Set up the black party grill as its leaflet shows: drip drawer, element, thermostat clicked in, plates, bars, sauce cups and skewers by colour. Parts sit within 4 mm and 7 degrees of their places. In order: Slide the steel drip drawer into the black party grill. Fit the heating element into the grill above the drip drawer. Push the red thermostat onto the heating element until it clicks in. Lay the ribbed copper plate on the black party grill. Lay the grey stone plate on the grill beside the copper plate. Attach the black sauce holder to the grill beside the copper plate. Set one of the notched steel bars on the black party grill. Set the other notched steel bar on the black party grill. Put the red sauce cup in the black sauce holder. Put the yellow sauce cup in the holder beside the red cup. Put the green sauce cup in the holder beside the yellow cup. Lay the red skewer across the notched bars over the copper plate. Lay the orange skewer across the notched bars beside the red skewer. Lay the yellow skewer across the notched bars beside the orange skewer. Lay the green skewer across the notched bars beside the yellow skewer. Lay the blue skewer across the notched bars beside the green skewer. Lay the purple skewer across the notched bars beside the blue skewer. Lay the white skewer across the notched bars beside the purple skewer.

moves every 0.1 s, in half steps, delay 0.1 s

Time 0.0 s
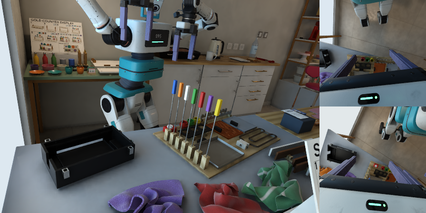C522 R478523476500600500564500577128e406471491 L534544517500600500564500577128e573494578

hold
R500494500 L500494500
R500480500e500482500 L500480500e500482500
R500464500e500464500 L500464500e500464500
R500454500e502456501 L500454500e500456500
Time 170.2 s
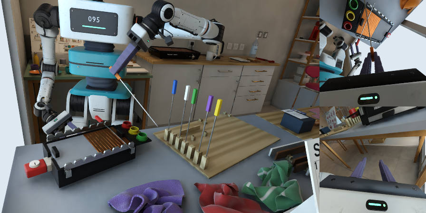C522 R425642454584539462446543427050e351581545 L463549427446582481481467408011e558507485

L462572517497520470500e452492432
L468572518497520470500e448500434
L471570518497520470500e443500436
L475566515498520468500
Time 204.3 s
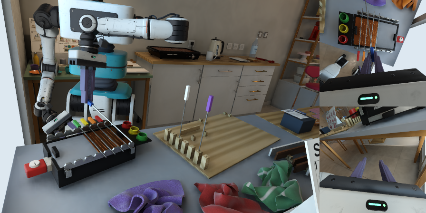C522 R425642454584539462446543427050e351582545 L441578423505596473443480420011e516507447

L450552487497522470500
L453554486496520472500
L456556488496520475500
L468548491497514482500
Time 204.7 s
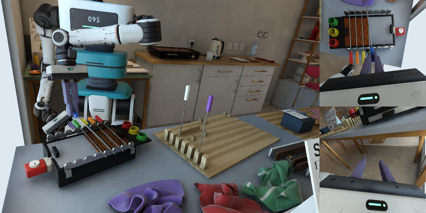C522 R425642454584539462446543427050e351582545 L430590420522593469428494431011e491511442

L481538496497508489500
L492522498
hold
hold
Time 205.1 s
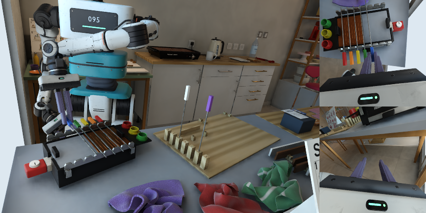C522 R425642454584539462447543427050e351582545 L427597418527590467424499435011e480515443

hold
hold
L501504503500502500500
L501508503501502498500
L502512501
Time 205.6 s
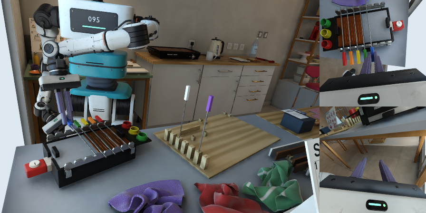C522 R425642454584539462447543427050e351582545 L427597419527590467424499435011e481515443

L500512500
L500510500
L500510500
L500510500
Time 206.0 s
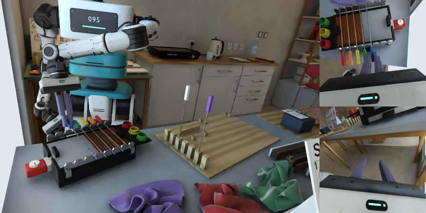C522 R425642454584539462447543427050e351582545 L427600419528590467424500435011e480517443

L498510499500500500510
L500506500500500500508
L499502502
hold
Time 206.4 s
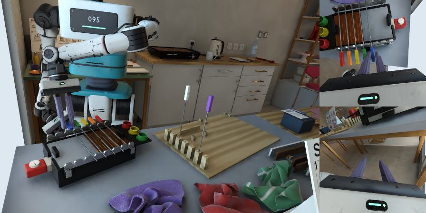C522 R425642454584539462447543427050e351582545 L427601419528590467424500435021e480518443

hold
hold
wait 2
L503478499
L506456501501500503500
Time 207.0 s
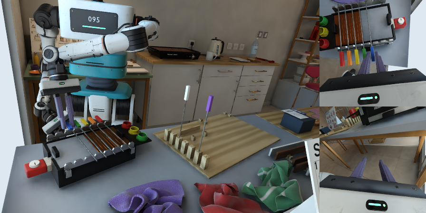C522 R425642454584539462447543427050e351582545 L427601419528590467424500435019e480517443

L523448504503494511500
L545450506503488518500
L562456509504486525500
L571460514504484528500e627480517
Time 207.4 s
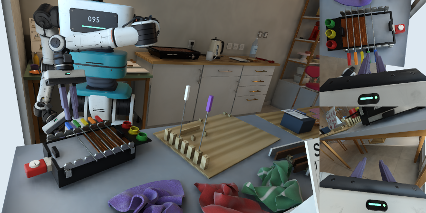C522 R425642454584539462447543427050e351582545 L434590420520593469428493431019e498511443

L575464514505482531500e632484532
L575466514505482531500
L577470515505482531500
L577470515505480531500
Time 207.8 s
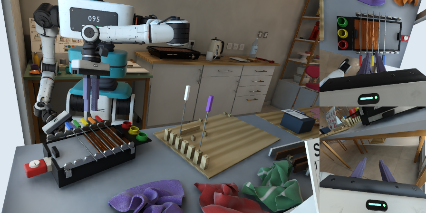C522 R425642454584539462447543427050e351581544 L450582423500596473441479422019e528510453

L577472515506480529500
L577472515506482529503
L577472515505482531500
L579474516503482530500
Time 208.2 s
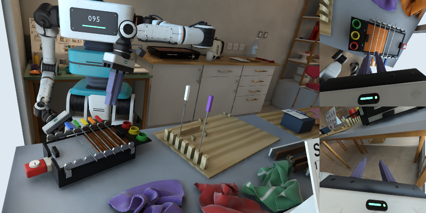C522 R425642454584539462447543427050e351581544 L465576426483596476457471415019e547511469

L580474517503482530500
L579474519503480530500
L581474520503480530500
L582476523503482530500
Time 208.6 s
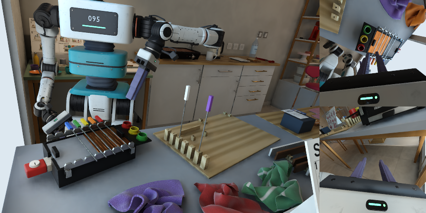C522 R425642454584539462447543427050e351581544 L485569431462589473480464409022e565512505

L584478524502482532500
L584478527502482532500e501496617
L585478529502482532500e493502605
L585480529501482531500e487502592
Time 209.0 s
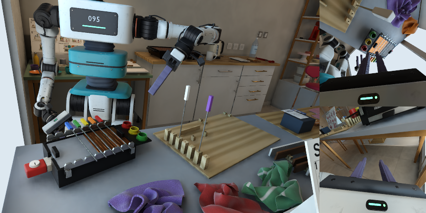C522 R425642454584539462447543427050e351581545 L501565436448579469499463407022e566511526

L584484527501482531500e484502574
L585488522502482532500e486502555
L582490511502484532500e491506532
L579490500501484531500e494510510
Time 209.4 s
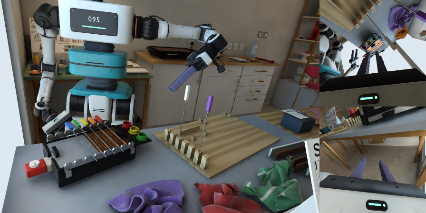C522 R425642454584539462447543427050e351582545 L522560442434563460524467409022e562512545

L574492485501484531500
L568492471501486533500
L564492459503486534500
L561490448502484532500
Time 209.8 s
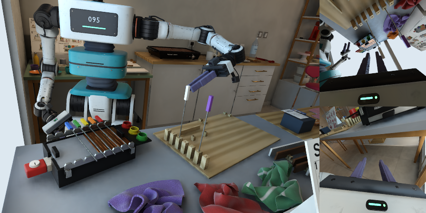C522 R425642454584539462447543427050e351582545 L539558438425545452542476412022e564513538

L559490440502484532500
L555492435504486533500
L545494427505486531500
L535494425504486528500
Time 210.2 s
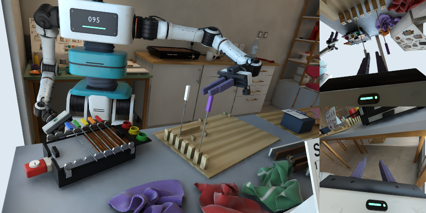C522 R425642454584539462446543427050e351582545 L551556425421527445555491417022e566514519

L515498439502490520500
L498502457500494512500
L495502476
hold
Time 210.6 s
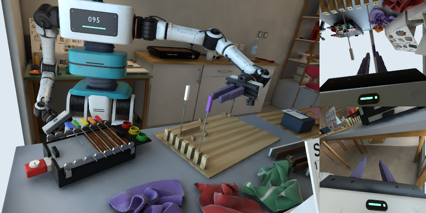C522 R425642454584539462446543427050e351582545 L553556413421517440560499420022e565516509

hold
hold
L490500489502500501500
L478502478503500502500
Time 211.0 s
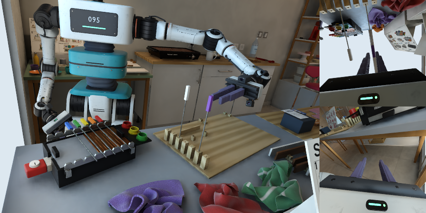C522 R425642454584539462447543427050e351582545 L554556412422517440561499421022e565516508

L473504475e499494486
L474506478
L476506481
L480506486
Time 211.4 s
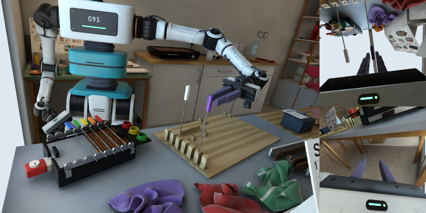C522 R425642454584539462447543427050e351581545 L548557407422517440561501421022e565515506

L489502491
hold
hold
L502500501502500501478
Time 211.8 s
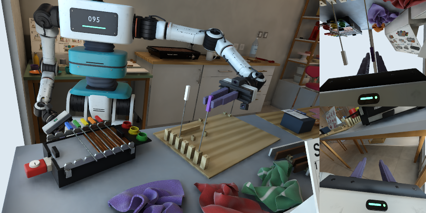C522 R425642454584539462447543427050e351581545 L546557405422517440561501421022e565515505

hold
L500500500500500500500
hold
hold
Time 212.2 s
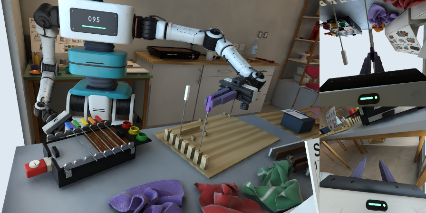C522 R425642454584539462447543427050e351581545 L546557405422517440561502421011e565515505

hold
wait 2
L500478500
L500454500
L500442500
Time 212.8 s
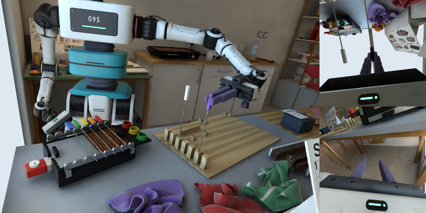C522 R425642454584539462447543427050e351581545 L546552405422518440561502421011e565514507

L497438501
L494442503499502497500
L482448508499504495500
L459464518496508486500
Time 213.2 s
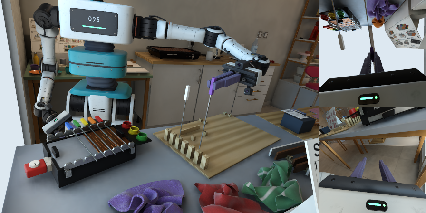C522 R425642454584539462447543427050e351581545 L544540406421519441560500420011e566512512

L434480529497512477500
L419492536496516472500
L412502539495518469500
L410508538496520467500
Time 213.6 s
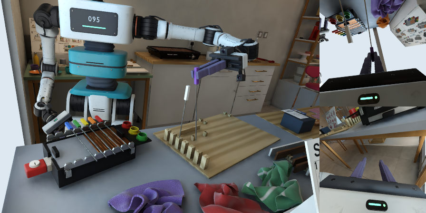C522 R425642454584539462447543427050e351581545 L527538413421534449549486414011e566513521

L411510536496520467500
L412514534498518468500
L412516534498518468500
L413518532498520468500
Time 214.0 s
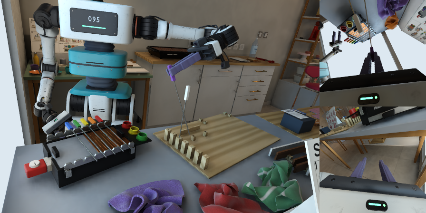C522 R425642454584539462447543427050e351581545 L507540421426553459531473409011e566512523

L415520529499520467500
L417522523499518467500
L417526518498518468500
L420532509498520468500e490474427
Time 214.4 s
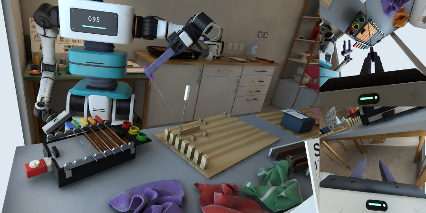C522 R425642454584539462446543427050e351581545 L488546426436570468510467406011e566510514

L424540499498520468500e483464411
L426550484498520468500
L428556476499520469500
L429558474501522470500
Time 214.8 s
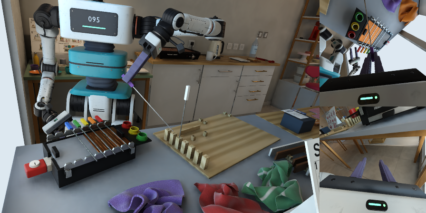C522 R425642454584539462446543427050e351582545 L472556424451584477487466407011e560502491

L431556475501522470500
L429554479498524471500
L427550482498524471500
L428548488498522471500
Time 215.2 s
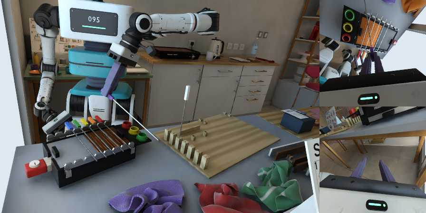C522 R425642454584539462446543427050e351581545 L456569419468594485463473411011e542497466

L427548489498522471500e395484419
L427548489498524471500e382484428
L426546491496524472500e376496438
L425548493496524472500e376508450
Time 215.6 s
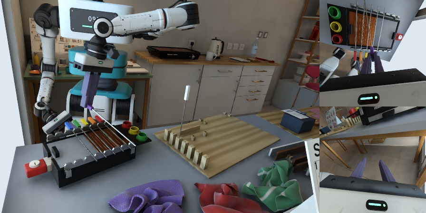C522 R425642454584539462446543427050e351581545 L442578417485598488445482419011e523495453

L425550493497524473500e370518460
L428554492497524473500e367524473
L434556494496522475500
L454548496496516484500
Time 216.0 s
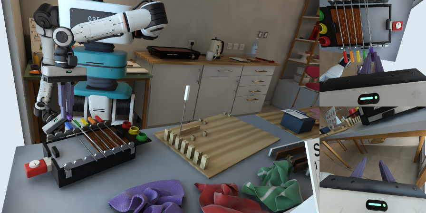C522 R425642454584539462446543427050e351581545 L426590415505599488428495431011e495498444

L473538498498508492500
L489522498499504497500
hold
hold
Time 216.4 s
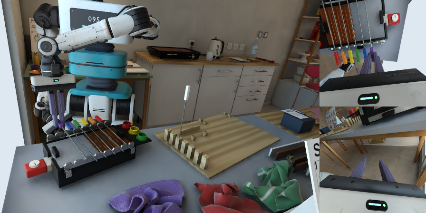C522 R425642454584539462447543427050e351581545 L420597414510598486424499435011e481504443

hold
L500500500
L501504503
L501508503
L502510501
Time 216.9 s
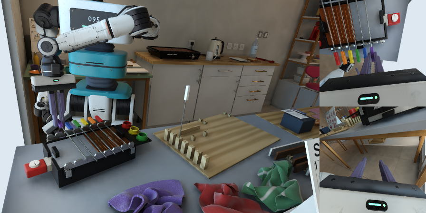C522 R425642454584539462447543427050e351581545 L420597415510598486424498435011e481504443

L500512500
L500512500
L500510500
L500510500
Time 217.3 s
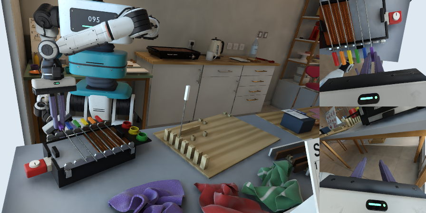C522 R425642454584539462447543427050e351581545 L421600415510598486424498435011e481506443

L500510500501500498510
L500506500501500498508
hold
hold
